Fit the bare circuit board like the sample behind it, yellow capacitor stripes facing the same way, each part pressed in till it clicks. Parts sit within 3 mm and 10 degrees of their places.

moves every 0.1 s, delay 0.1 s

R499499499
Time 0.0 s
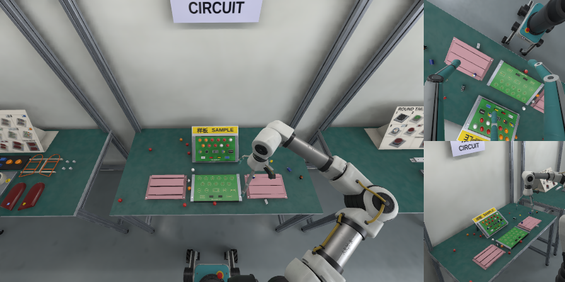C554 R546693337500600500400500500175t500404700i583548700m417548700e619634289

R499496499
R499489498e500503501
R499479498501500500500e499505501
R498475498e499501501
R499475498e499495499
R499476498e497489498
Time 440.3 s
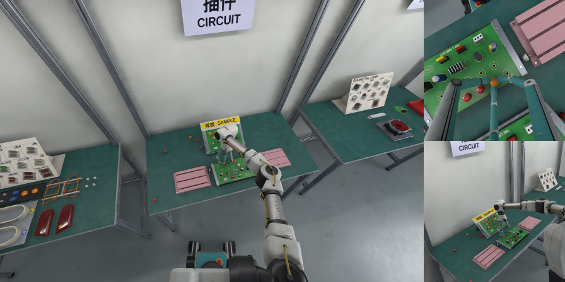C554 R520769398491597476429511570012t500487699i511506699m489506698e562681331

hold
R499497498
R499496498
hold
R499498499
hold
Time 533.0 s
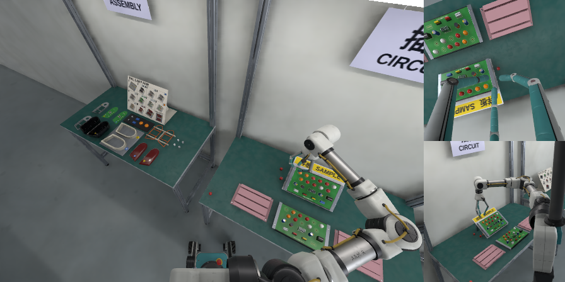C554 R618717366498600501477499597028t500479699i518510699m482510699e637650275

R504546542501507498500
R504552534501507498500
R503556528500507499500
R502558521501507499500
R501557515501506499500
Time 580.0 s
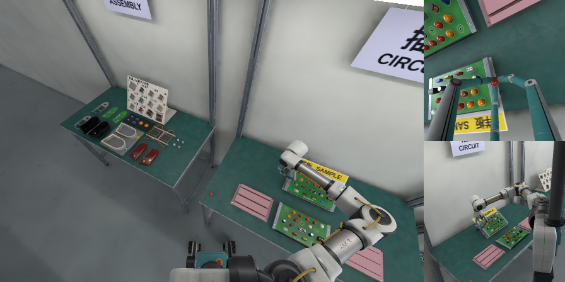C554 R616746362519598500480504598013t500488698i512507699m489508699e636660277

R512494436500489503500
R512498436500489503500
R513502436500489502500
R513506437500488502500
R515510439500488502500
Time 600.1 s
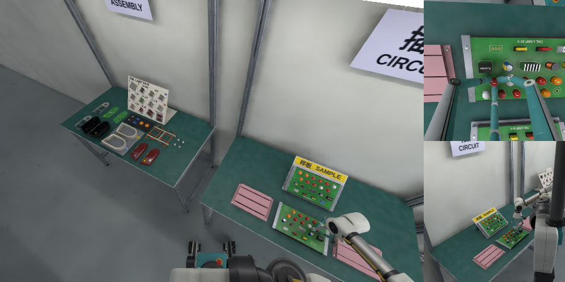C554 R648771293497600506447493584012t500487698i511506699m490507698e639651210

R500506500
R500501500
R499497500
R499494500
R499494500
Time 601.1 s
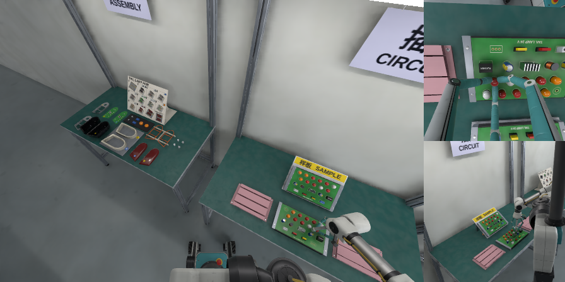C554 R646770292497600506447493585012t500488697i511507699m490508698e637651208

R499499500i501501500m499501500
Rt500499500i501501500m499501500
Rt500499499
Ri500500499
R499498500
R499495500
R499490499
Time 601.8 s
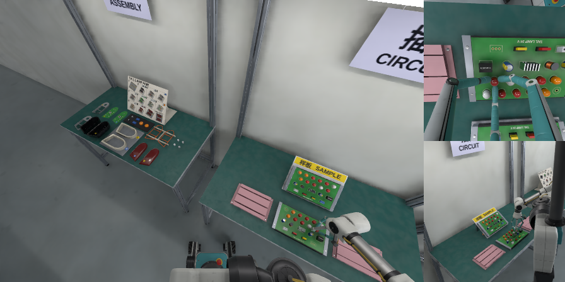C554 R647770292497600506447493584019t500484697i514509699m488510699e638650209

R499483499e497502492
R498477500t500496501i504502500m496502500
R496468505498500499500t500488502i510506500m489505500
R492461512496499497500t500482503i515508501m484507501
R484460528493498494500t500480502i517509501m483508501
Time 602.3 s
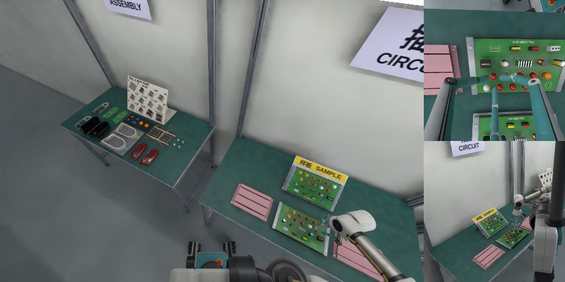C554 R646760293497600505447494585034t500476698i520512699m481513699e636650205

R476465544491497492500t500481501i516509501m483509501
R471474556489496492500t500481500i516509500m484509500
R469481561489496491500t500482500i516509500m484509500
R468486562489497491500t500482500i516509500m484509500
R467489562489497491500t500484500i514508500m485508500
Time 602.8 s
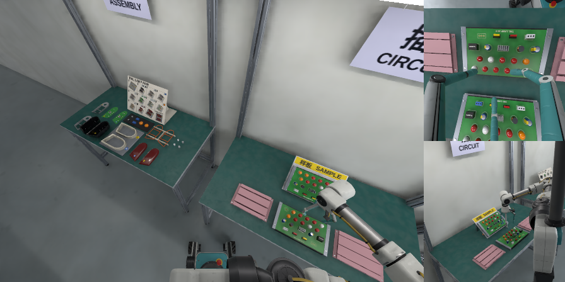C554 R637748312509599491443512581094t500445700i546526700m455526700e642652226

R467492562489497491500t500491500e495518594
R467494562489497492500t500497500e486516593
R467496562490497491500e478512591
R467498562489497491500e469513590
R467501562489496491500e461513587
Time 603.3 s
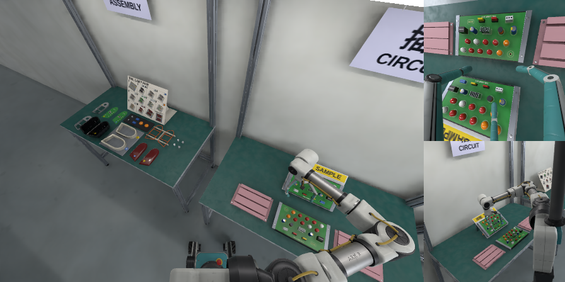C554 R624746339522594475443533575119t500433700i557533700m443533700e639660267

R467502562489496492500e452511586
R468506562490496492500e444510581
R470509559490497492500e436505577
R481518545491497493500e442508559
R495524528493498494500e456512538
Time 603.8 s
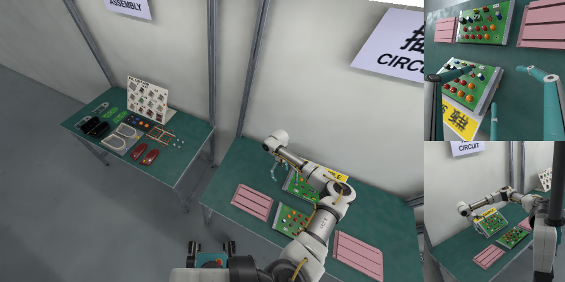C554 R611748365534585461444552564119t500433700i557533700m443533700e618665305

R512528505e482515513
R523526490
R525520483
R520515484
R511508491
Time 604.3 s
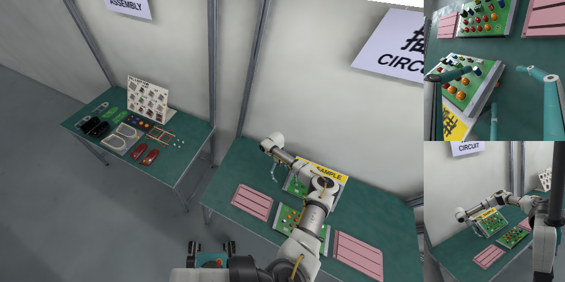C554 R619759366538582457446558561119t500433700i557533700m443533700e610669312

hold
R500499498
hold
hold
hold
hold
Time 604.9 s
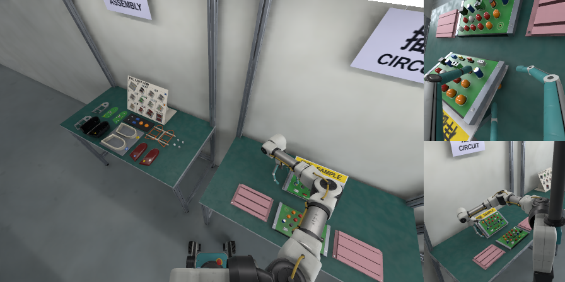C554 R620761364538582457445557561119t500433700i557533700m443533700e612670310

hold
hold
R499498498
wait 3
R501503494498499498500
R503508488497499497500
R505512484495499496500
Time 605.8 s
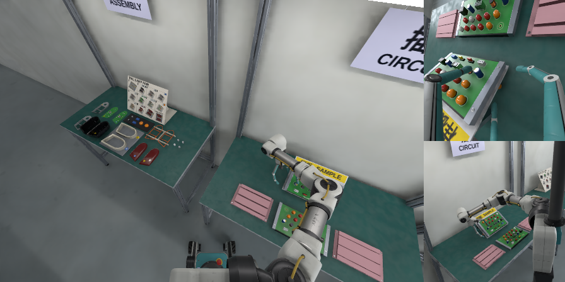C554 R621761364539582457446558561119t500433700i557533700m443533700e612670310

R506513483495500496500
R505514483496500496500
R504514483497500496500
R503511485
R502508487499500499500
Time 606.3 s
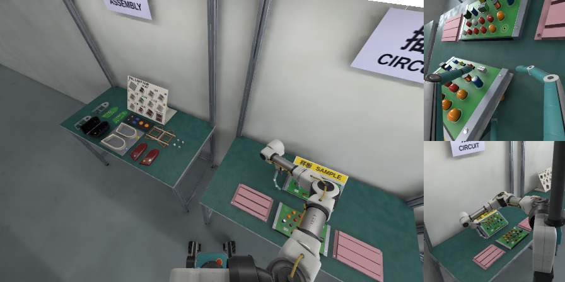C554 R623767357544576452449565556119t500433700i557533700m443533700e612674309

hold
R500501495
R499499498
hold
hold
R496499499
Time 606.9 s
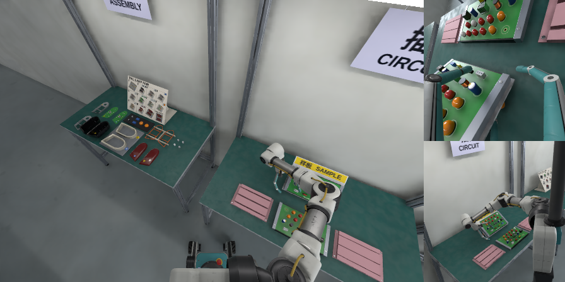C554 R624770354544575451449566556119t500433700i557533700m443533700e613675307

R494499500
R491499500
R490498500
R489498500
R490498500501500500500
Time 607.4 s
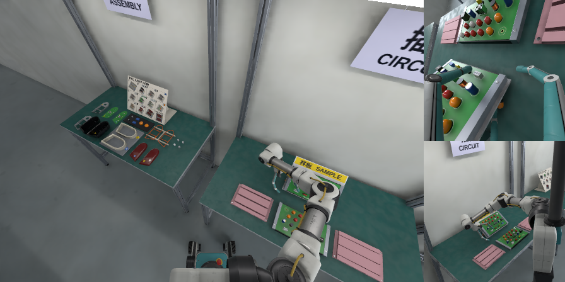C554 R622770354544575451449566556119t500433700i557533700m443533700e612675308

R490499500501500501500
R490499499502500502500
R490499499502500502500e500497501
R490498499502500502500
R490498500502500501500
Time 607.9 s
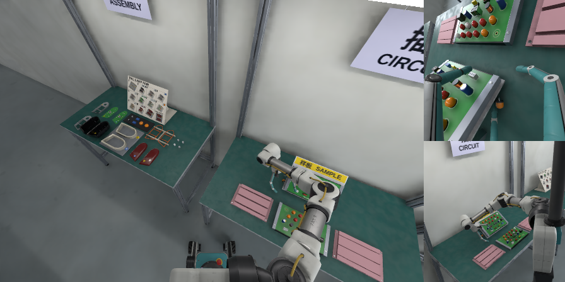C554 R617770354543577453448564557119t500433700i557533700m442533700e612675308

R491499499502501501500
R493499499
hold
R498498499500500501500
hold
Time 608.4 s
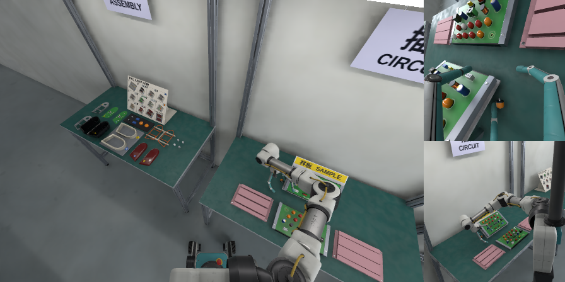C554 R615770354542579454448562559119t500433700i557533700m442533700e613674308

hold
hold
R496498499501500500500
R493498499502500501500
R489498499
R488498499502500502500
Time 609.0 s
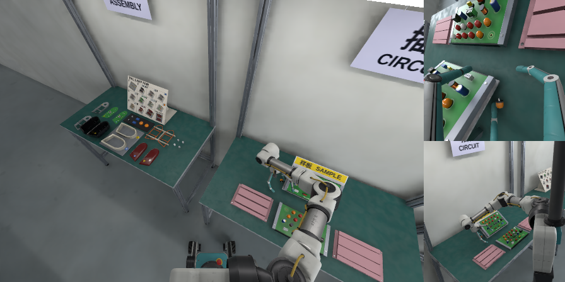C554 R614770354541579455447561559119t500433700i557533700m442533700e613674308

R487499499502500502500
R488499499503500502500
R488499499503500502500
R488499499502500502500
R489499500502500502500
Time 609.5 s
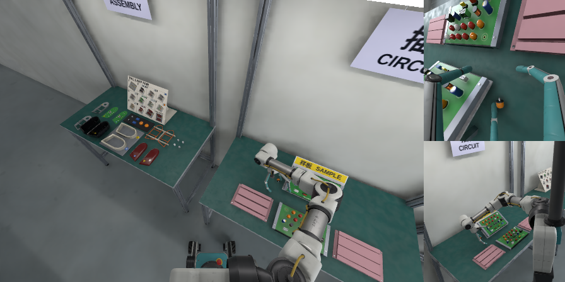C554 R608770355539582458445557561119t500433700i557533700m442533700e614674307

R490498500502500502500t500502500i499499500m502499500
R494494499t500508500i494497500m507496500
R498490499t500503500i496498500m504498500
R500486499t500515499i481489499m519489499
R500485499t500503500i499499500m502499500
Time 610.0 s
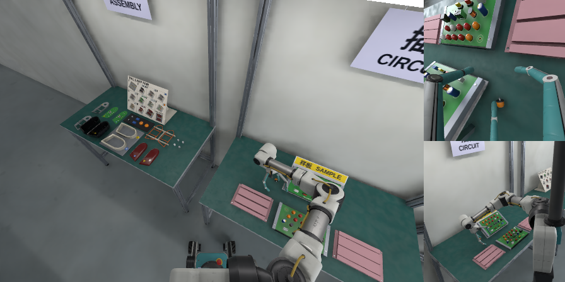C554 R605769355537584460444554562109t500439700i553531700m447530700e615673306

R500484499t500503500i497498500m503498500
R500484499i506503500m494504500
R499488499
hold
hold
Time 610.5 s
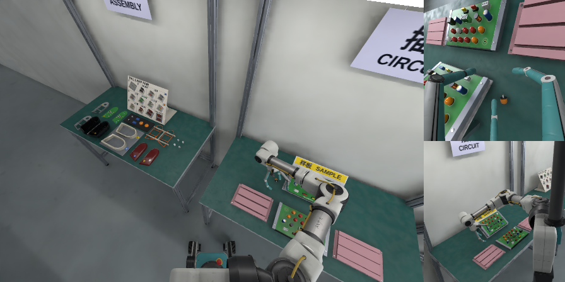C554 R606763355536584460444554562099t500444700i549528700m452528699e616671305

hold
hold
R500493501504502502500t500505500i495498500m505497500
R501488504508504504500t500511500i490495500m510494500
R503488508512507506500t500512500i490494500m511494500
R504492510514509508500t500512500i490494500m510494500
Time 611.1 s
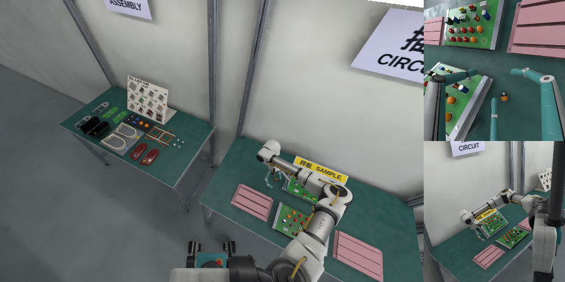C554 R606761356533587464444549567085t500451700i542525700m458524699e618670303

R504496513516510509500t500512500i490494500m510494500e518493480
R505498514516510509500t500512500i489494500m510494500
R505500514516510510500t500512500i489494500m510494500
R504502513516510510500t500512500i489494500m510494500
R504505512515510511500t500502500i498499500m502499500
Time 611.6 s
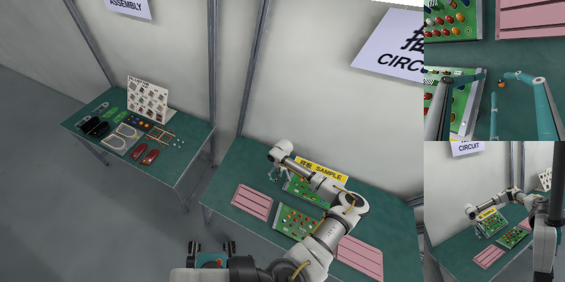C554 R607761364516597482450524583048t500471700i527516700m473516699e626667295

R504507511515510511500t500510498i487493497m512493497
R503509508512509509500t500503500i498498500m502499500
R502511503509507507500i497498500m503498500
R500508501t500507498i491495497m509495498
R499504499503501502500t500499500i501500500m500500501
